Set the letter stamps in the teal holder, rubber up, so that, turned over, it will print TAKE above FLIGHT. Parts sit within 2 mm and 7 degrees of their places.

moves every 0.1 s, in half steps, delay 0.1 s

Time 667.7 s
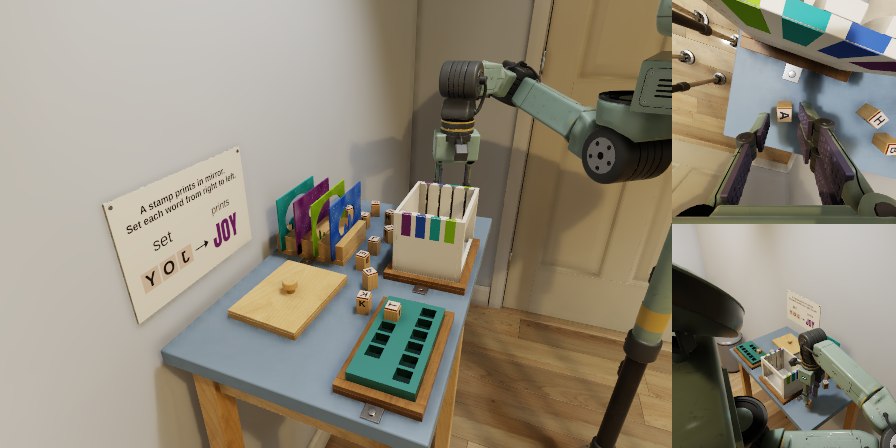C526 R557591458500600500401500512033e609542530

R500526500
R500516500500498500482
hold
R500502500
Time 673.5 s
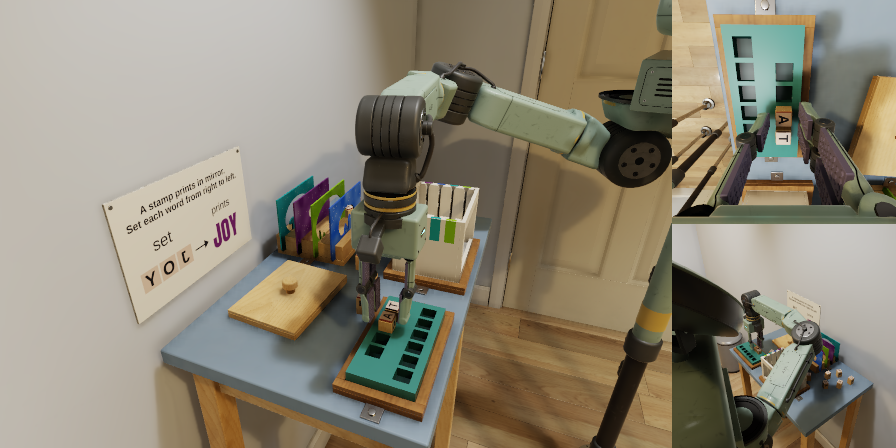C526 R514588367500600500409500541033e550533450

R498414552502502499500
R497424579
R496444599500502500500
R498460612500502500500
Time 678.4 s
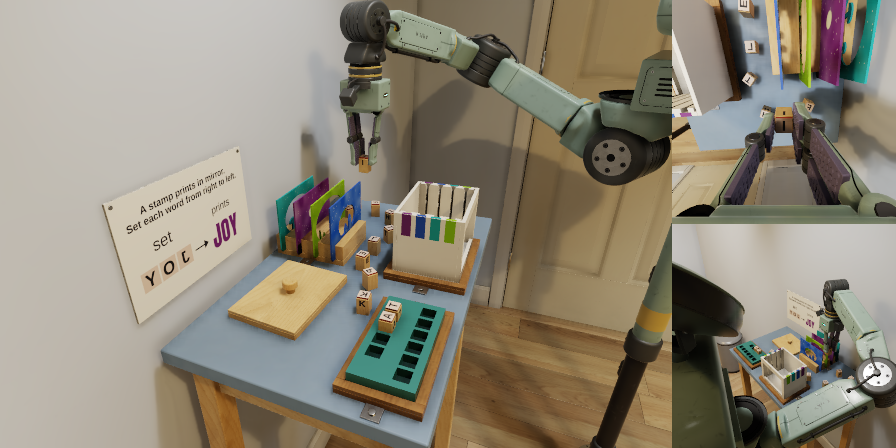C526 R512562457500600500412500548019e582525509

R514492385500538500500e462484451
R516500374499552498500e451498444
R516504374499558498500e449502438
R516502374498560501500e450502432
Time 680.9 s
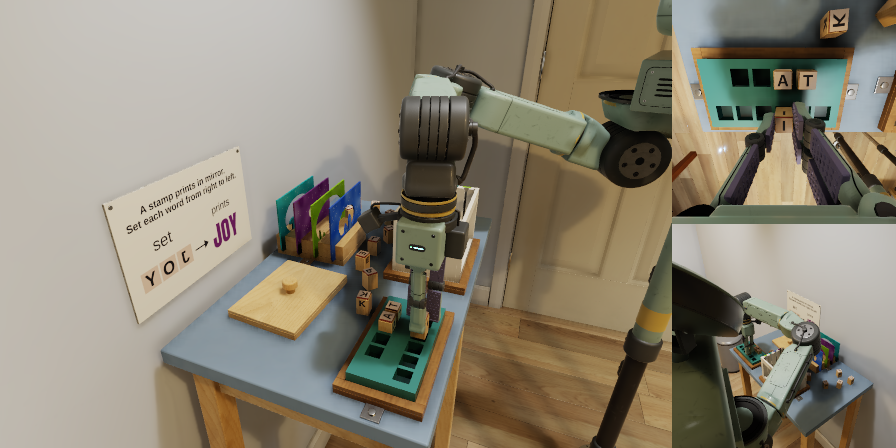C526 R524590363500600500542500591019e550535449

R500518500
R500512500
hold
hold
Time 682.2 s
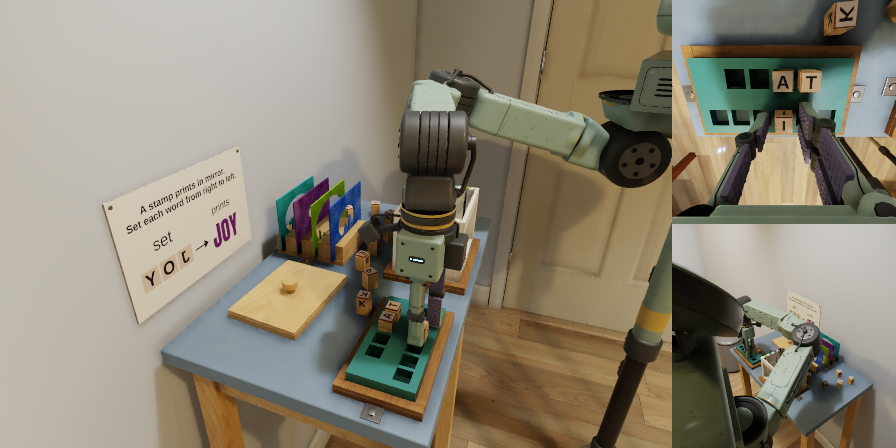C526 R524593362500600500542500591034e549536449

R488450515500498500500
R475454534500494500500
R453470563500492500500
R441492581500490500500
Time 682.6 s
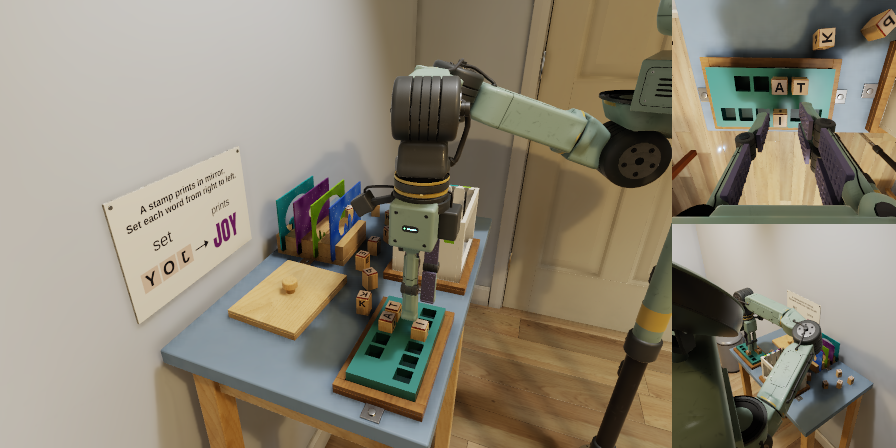C526 R521583366500600500540500592034e551532451

R437508583502490499500
R449520568502492499500
R465528545500494500500
R483528521
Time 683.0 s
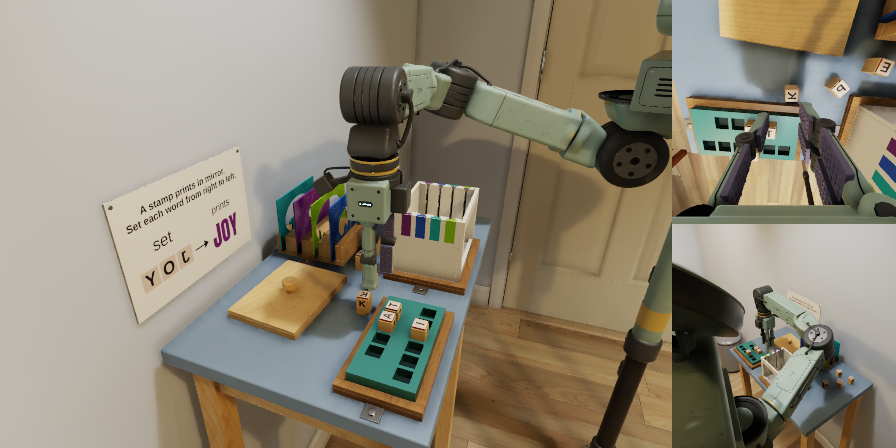C526 R509584383500600500533500594034e551534462

R494518506
hold
hold
R502510499
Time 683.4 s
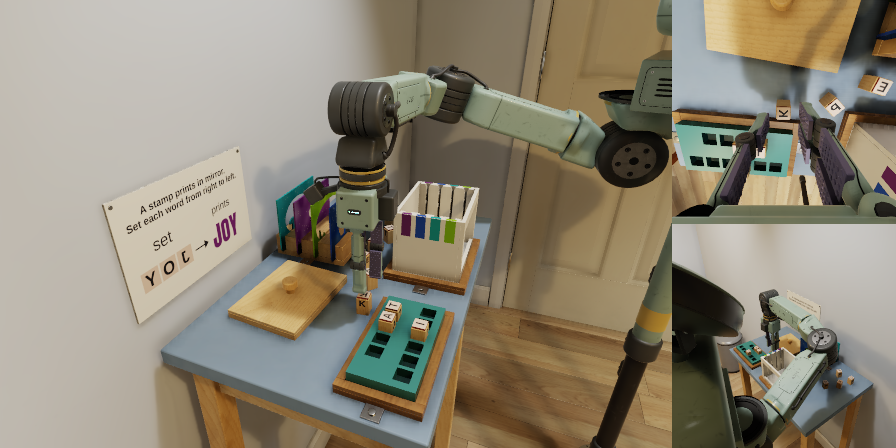C526 R507588386500600500532500595034e551536464

R502522499500502500500
R500530500
R500532500500502500500
R500526500
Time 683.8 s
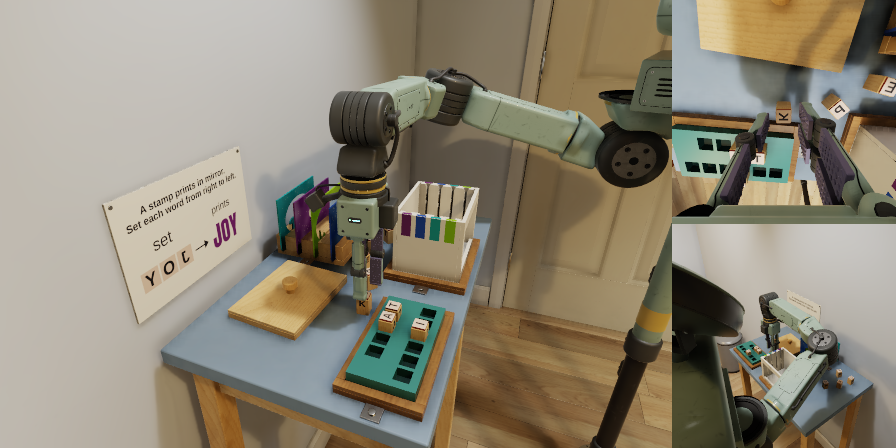C526 R507592386500600500533500594034e551538464

R500516500500500500481
R500506500
hold
hold
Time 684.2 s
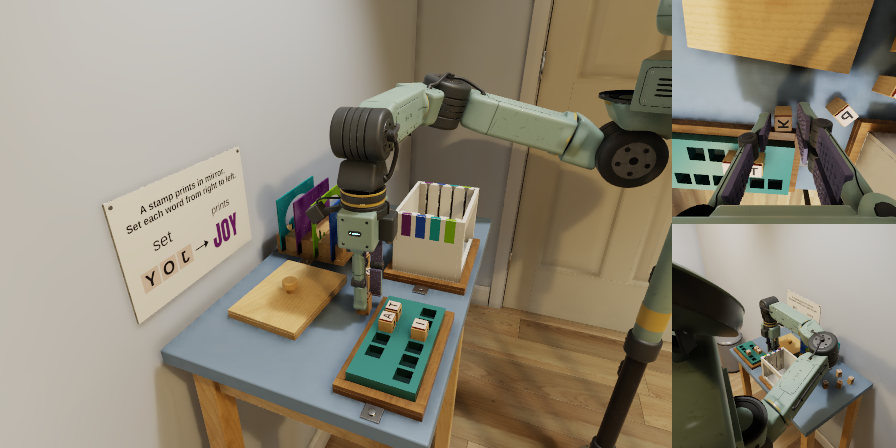C526 R507596386500600500533500594027e550540465

R500500500
hold
R500496500500500500495
R502478499500496500500
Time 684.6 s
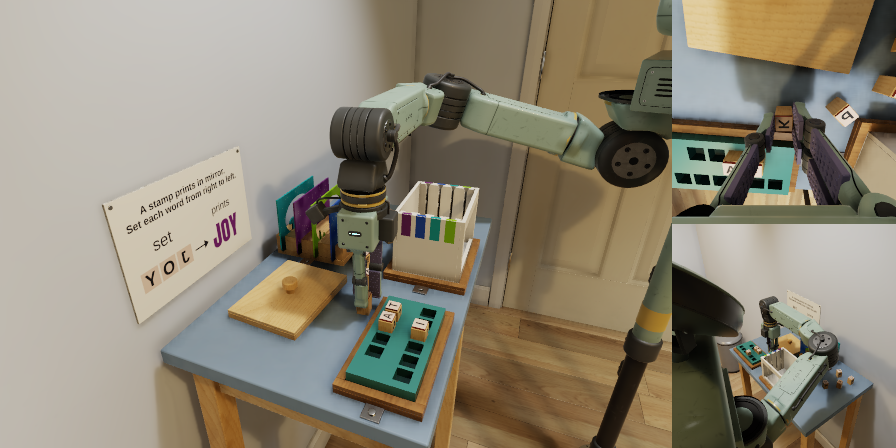C526 R507596386500600500533500594019e550540465

R501456494500486500500
R502438482500454500500
R505432468498422501500
R507440450497404499500
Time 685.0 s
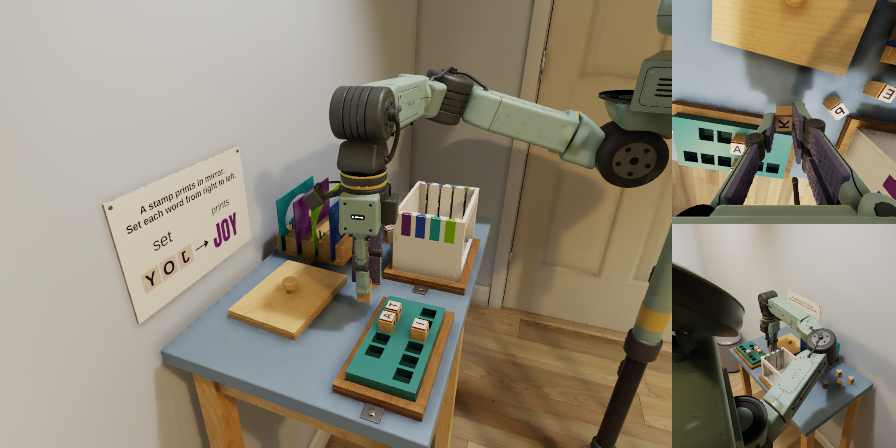C526 R507586383500600499509500600019e551535460

R511456437497398499500
R511474430494398499500
R511488430494400499500
R509520441497410499500
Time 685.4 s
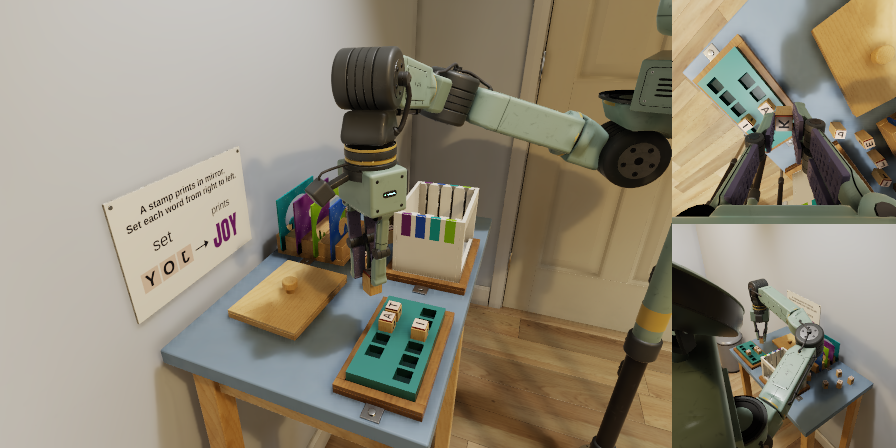C526 R509577371502600498446503584019e549535450

R507546457499424498500
R503554479499454498500
R501546494498480501500
R501524502
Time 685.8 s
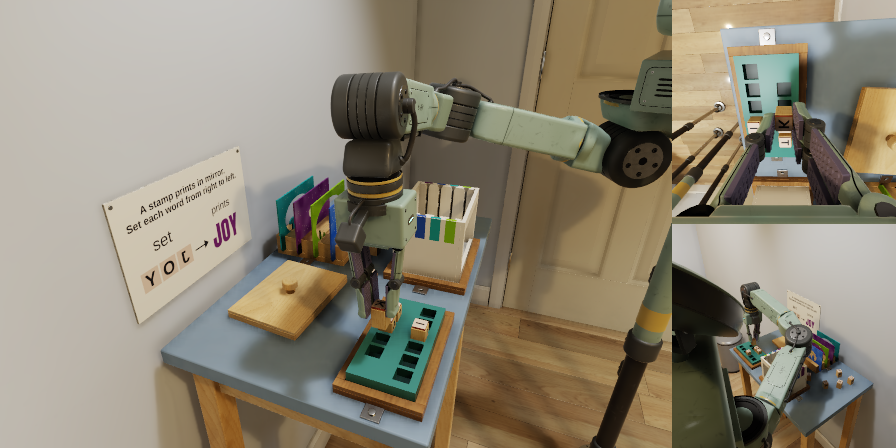C526 R511585361505600498410505543019e548541441

R500506500
hold
hold
R501502502
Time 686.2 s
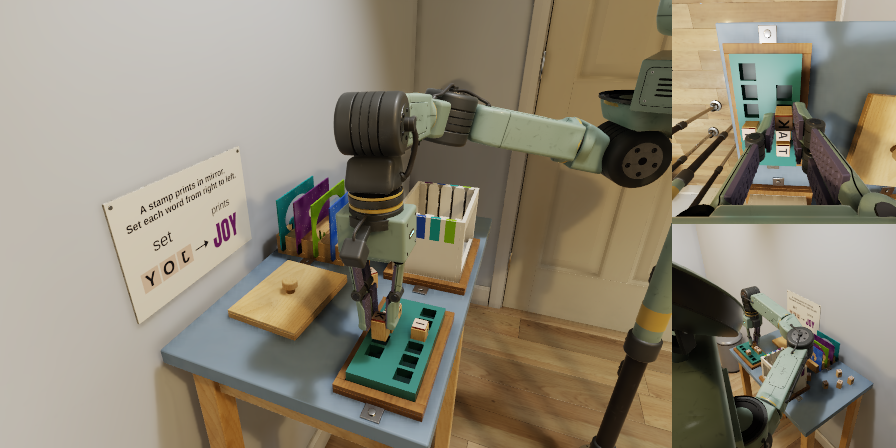C526 R511588361504600498409504541019e547543442

R501506502
R500514500
R500520500
R502518499502500503500
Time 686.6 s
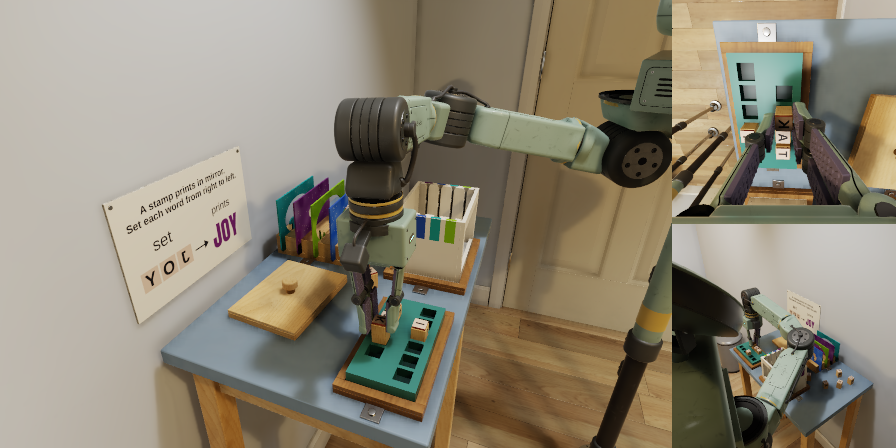C526 R511590361504600498409505541019e547543443

R502512499503500508500
R502506499
R500502500501500502500
hold
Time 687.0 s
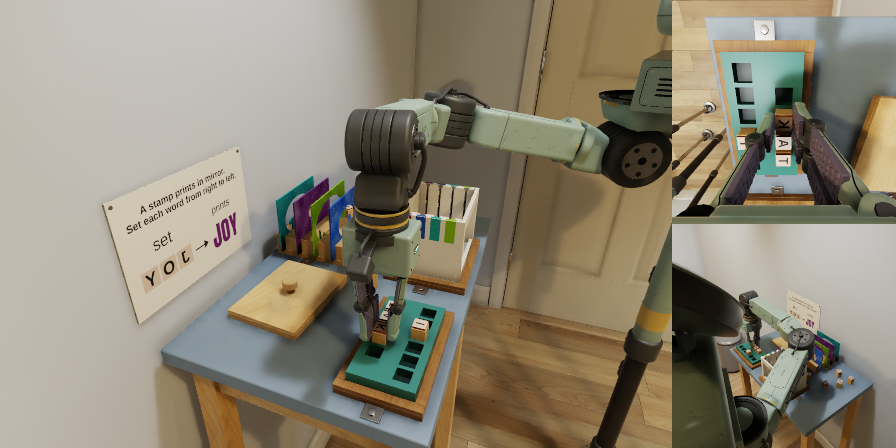C526 R511592361501600499409501541019e547544443

hold
R500500500500500500514
hold
hold
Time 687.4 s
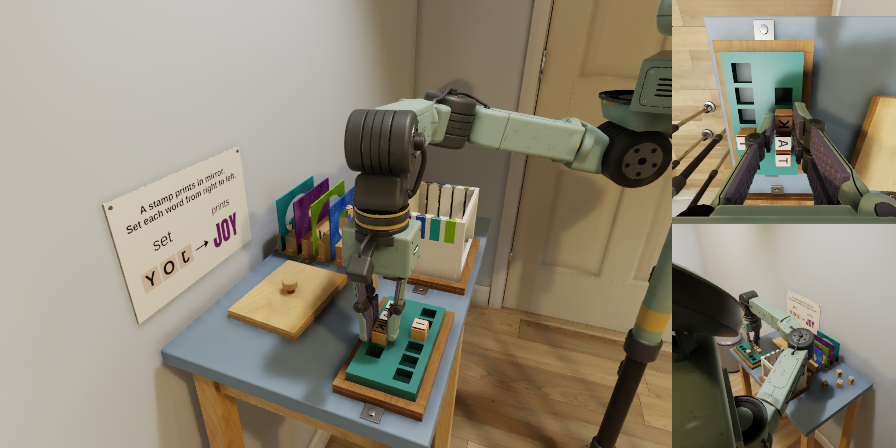C526 R511592361500600500409501542024e547544443

hold
hold
hold
R500488500
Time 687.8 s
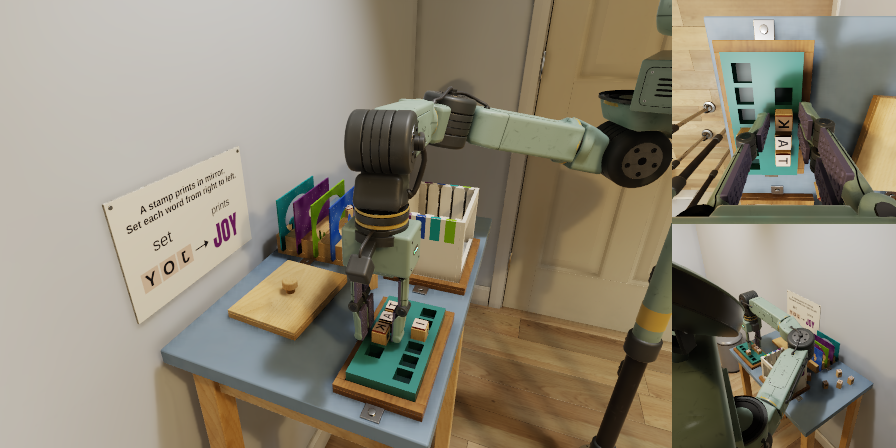C526 R511592361500600500409501541033e547544443

R500468500
R501446512
R499432534500502500500e506472520
R496430565500506500500e507476550
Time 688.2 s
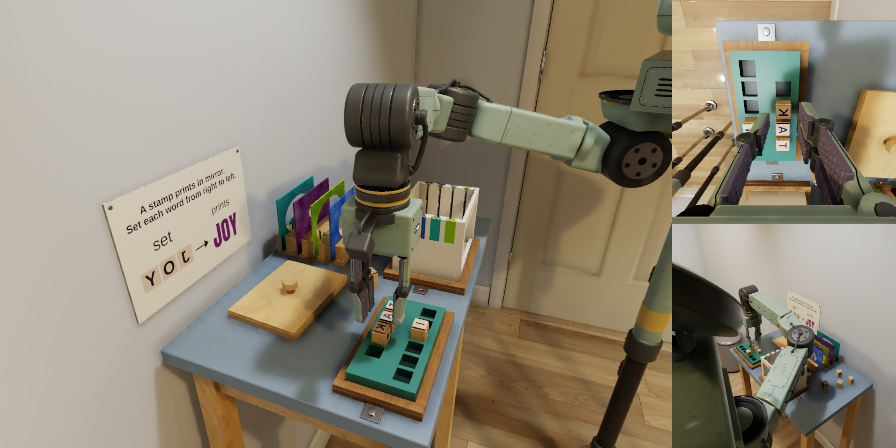C526 R511584363500600500409500542033e548541443

R496442594500508500500e511476577
R494454617500510500500
R495464621502510499500
R494470624502510499500
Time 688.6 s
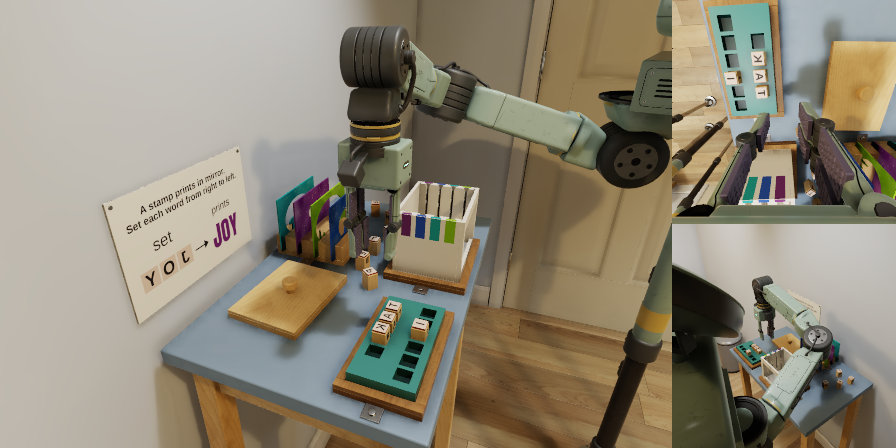C526 R510571388500600499412500548033e552534465

R495476621502510499500
R495484614502510499500
R496494594502508499500
R497514564500506500500
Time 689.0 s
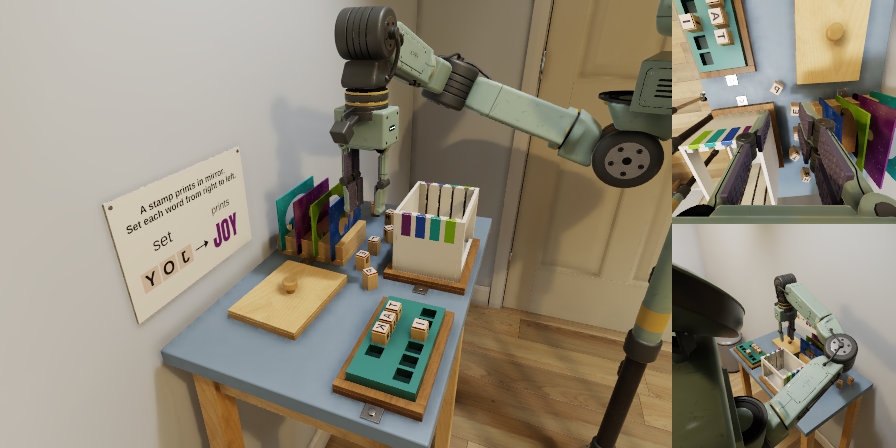C526 R509567412500600500416500554033e558533483

R497538536500504500500
R499562513502502499500e506510520
R499580503e504512517
R500578500e500522514
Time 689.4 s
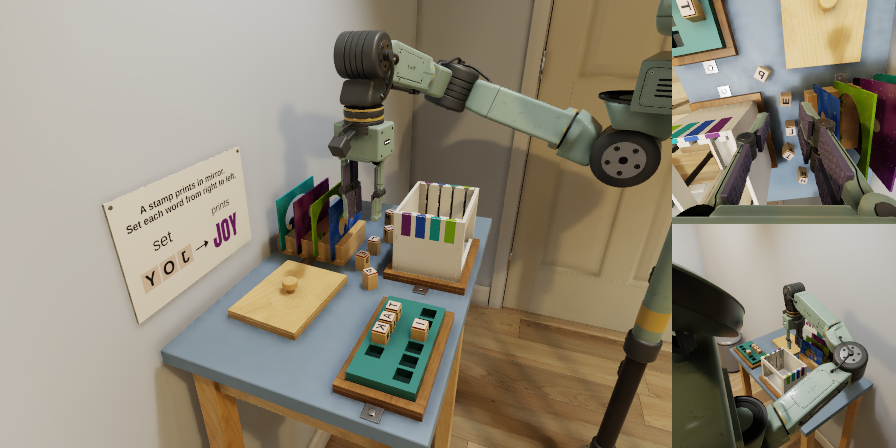C526 R509577417500600500417500556033e560536488

R500558500
R500534500
R500514500
hold
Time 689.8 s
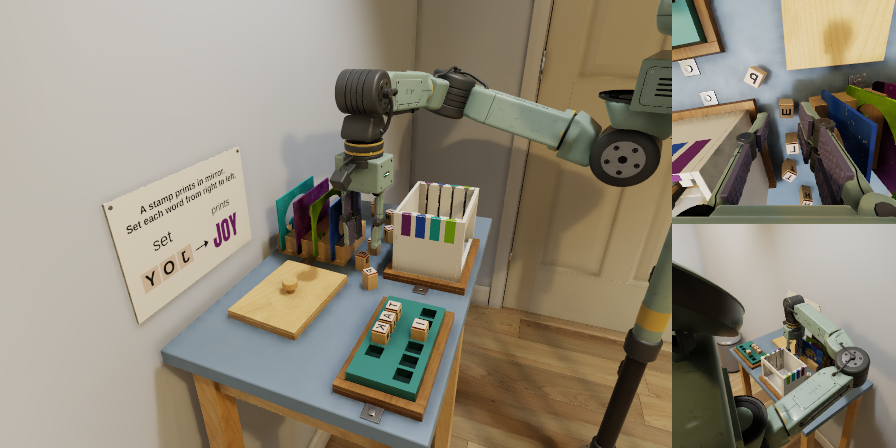C526 R509588417500600500417500556033e560540490

hold
R500512500
R499524498500502500500
R500534500
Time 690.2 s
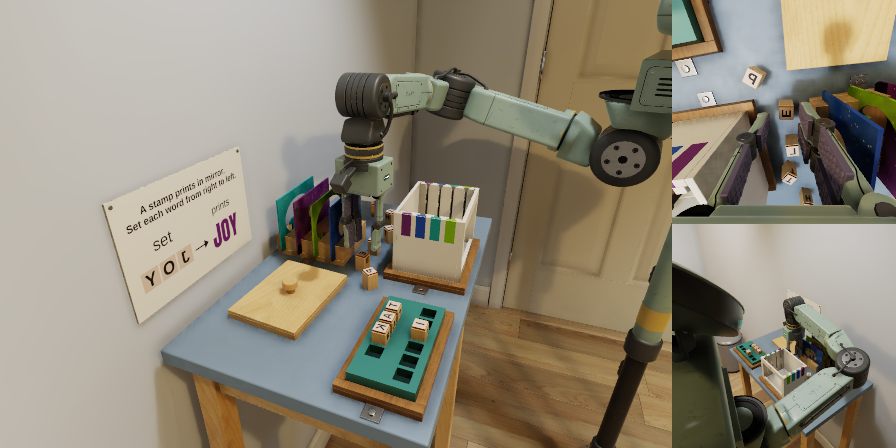C526 R509591417500600500417500556033e560541490

R500534500
R500528500
R500518500500500500482
hold
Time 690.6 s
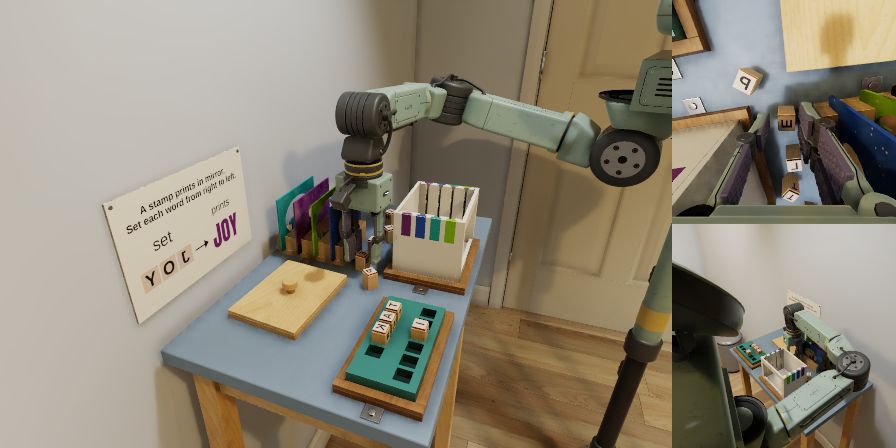C526 R509597417500600500418500557033e559544491

R500502500
hold
hold
hold
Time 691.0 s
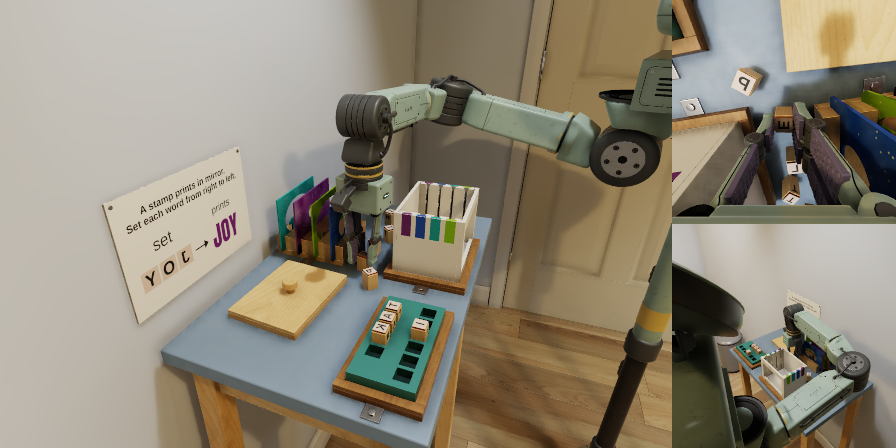C526 R509597417500600500418500557020e559544491

R500496500500500500495
R500480500
R500458500
R501434497
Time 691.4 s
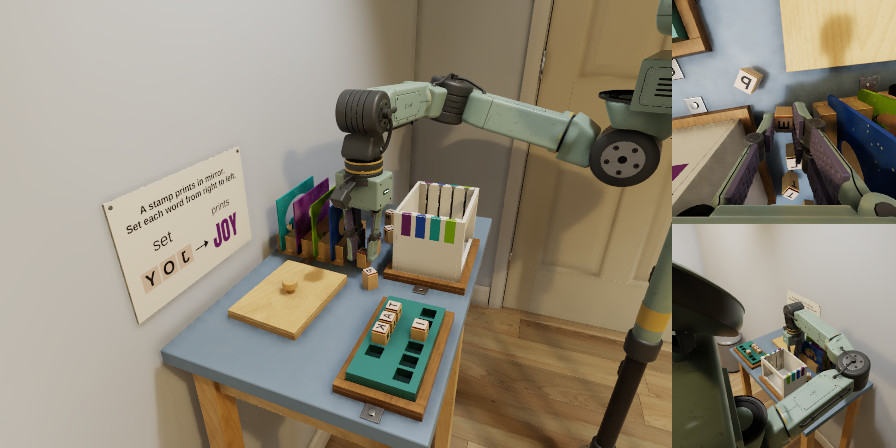C526 R509594417500600500418500557019e559543491

R499416491
R500414471499498498500
R500428447499494498500
R498448417500492500500
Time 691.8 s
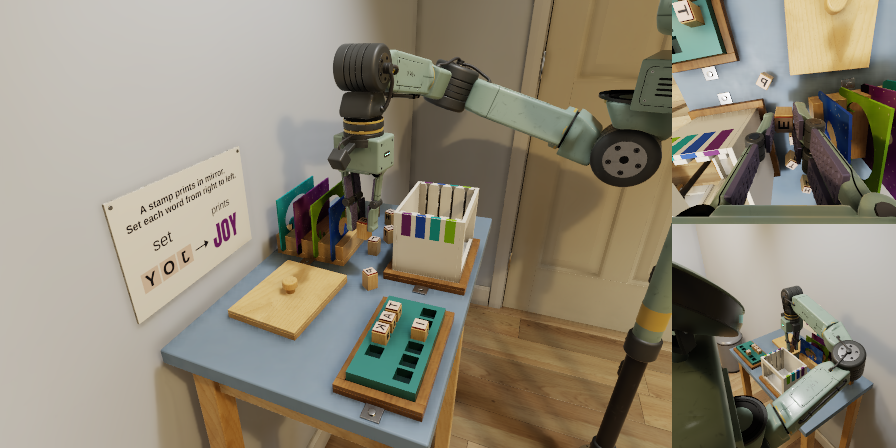C526 R509577413500600499417501556019e559535487

R498466393499492498500
R499484383499492498500
R499494380499490498500
R499504380499490498500
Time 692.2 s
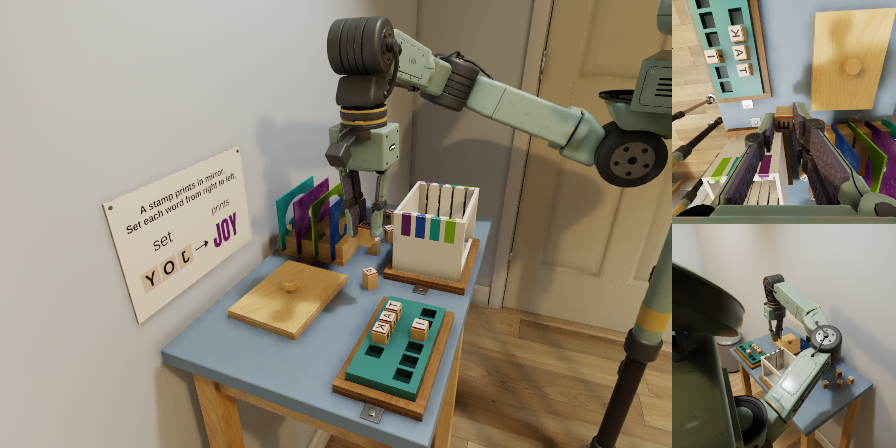C526 R508570389502600499413502550019e553531467

R499514380497490499500
R498528386497492499500
R498542403497492499500
R498558429
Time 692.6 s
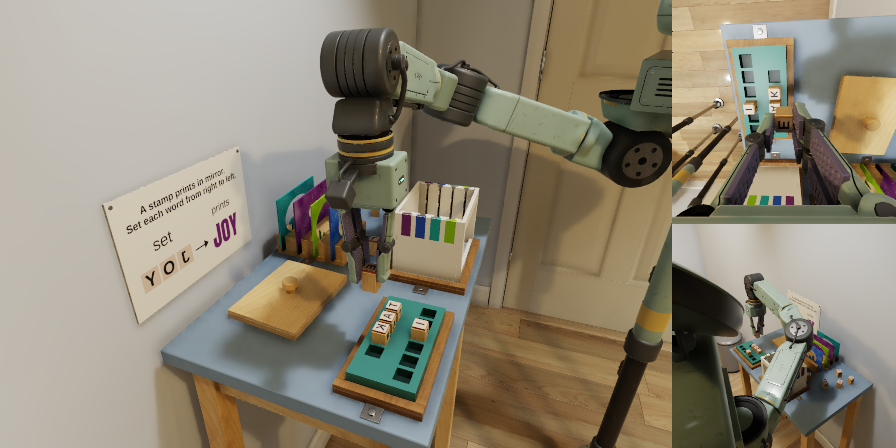C526 R508574364504600499410505544019e550533443

R498570458498496501500
R499560481
R498544494
R500522500
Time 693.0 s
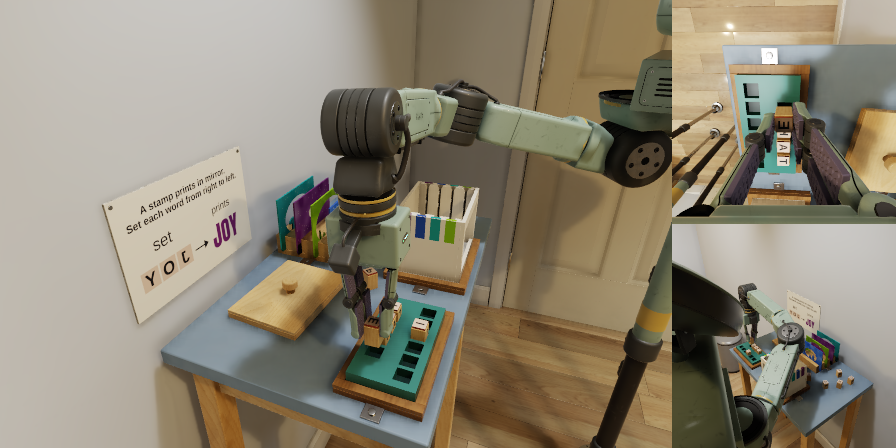C526 R508587355504600498409505541019e549540434

hold
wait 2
R498502501
R499504503
R501510502
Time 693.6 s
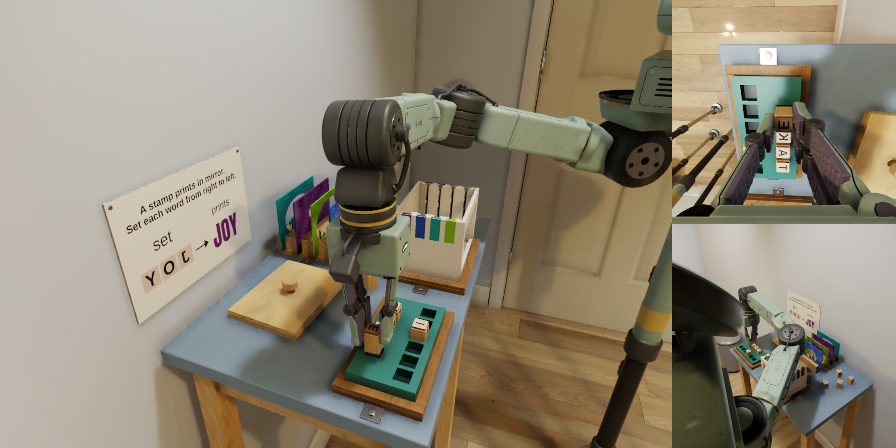C526 R508589356504600498409505541019e548541435

R500514500
R502518499502500503500
R503518498503500508500
R502512499503500508500
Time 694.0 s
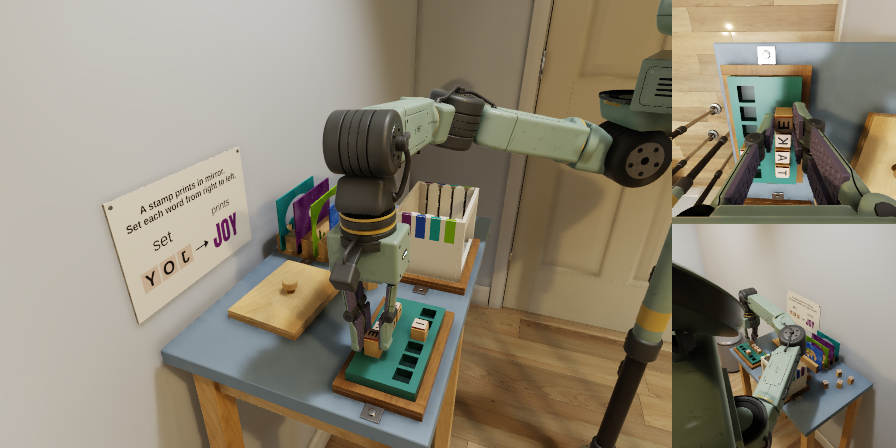C526 R508592356503600499409504541019e548542436

hold
hold
R500500500500500500514
hold
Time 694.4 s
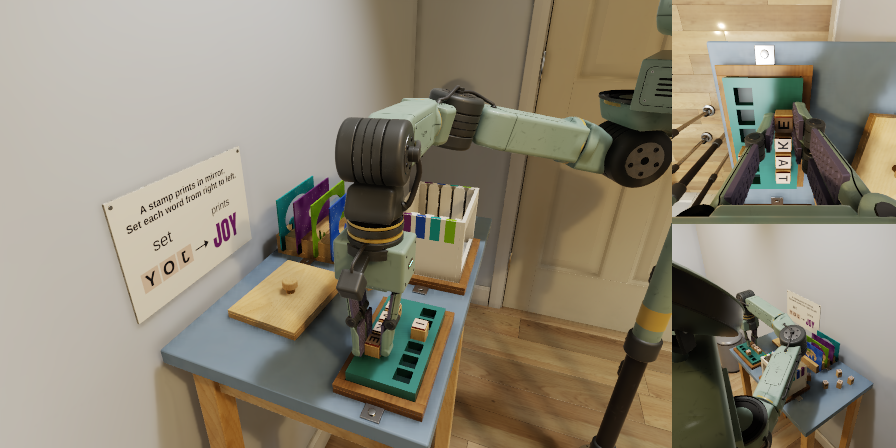C526 R508593355500600500409500541019e548542436

hold
hold
hold
hold
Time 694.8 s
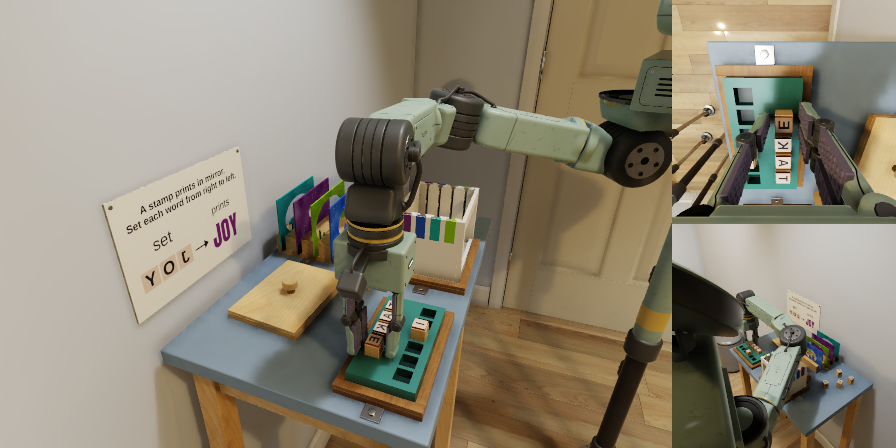C526 R508593355500600500409500541033e548542436

R500496500
R500478500
R499458503
R499432513500498500500
R499416527500494500500
